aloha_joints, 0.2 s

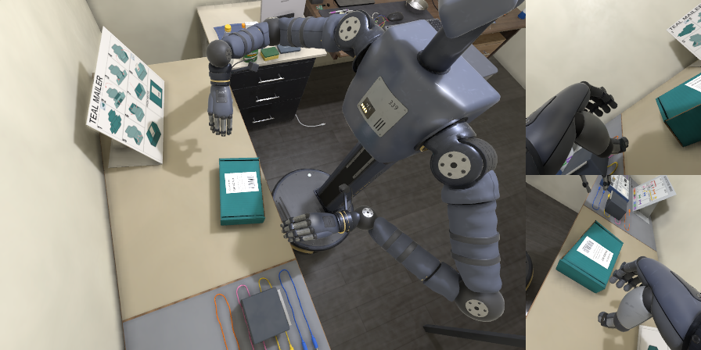R joints 33 55 -28 109 88 -78 -36, 472 -241 1009, -1 0 -100, 33 94 0, 52, tips 15 13 125, 21 81 126, 4 80 125, -13 81 122, -28 83 110. L joints 20 64 -77 135 -58 -59 103, 419 160 967, 69 -19 -70, -68 18 -71, 52, tips 15 -13 124, 21 -80 125, 4 -80 125, -13 -81 122, -28 -83 110. Torso joints 772. Base. Camera 669 267 1747, -28 -35 -90, -90 42 12
[0.352, 1.122, -1.351, 2.350, -1.004, -1.021, 1.793, 0.54, 0.015, -0.013, 0.124, 0.021, -0.080, 0.125, 0.004, -0.080, 0.125, -0.013, -0.081, 0.122, -0.028, -0.083, 0.110, 0.581, 0.968, -0.494, 1.897, 1.528, -1.356, -0.634, 0.54, 0.015, 0.013, 0.125, 0.021, 0.081, 0.126, 0.004, 0.080, 0.125, -0.013, 0.081, 0.122, -0.028, 0.083, 0.110, 0.772, 0.000, 0.000, 0.000]

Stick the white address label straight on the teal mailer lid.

done
